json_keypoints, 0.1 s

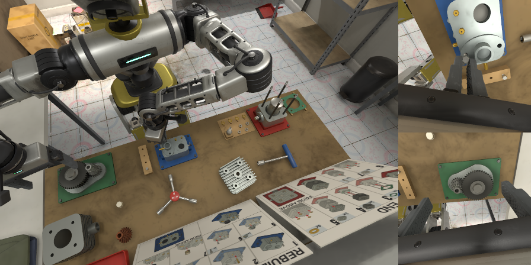R 283 -349 225, 0 0 -100, 0 -100 0, 110. L 256 -31 93, 0 0 -100, 79 -61 0, 9. Base. Camera 590 -49 736, -40 21 -89, 47 88 -1
{"right": {"points": [282.9, -349.1, 344.9, 282.9, -284.1, 224.9, 283.0, -414.1, 224.9]}, "left": {"points": [256.4, -30.9, 213.1, 268.0, -39.7, 93.1, 245.0, -22.0, 93.1]}, "base": [0.0, 0.0, 0.000]}

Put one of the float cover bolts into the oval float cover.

{"left": {"points": [256.3, -30.8, 212.1, 266.8, -38.8, 92.1, 246.1, -22.9, 92.1]}}
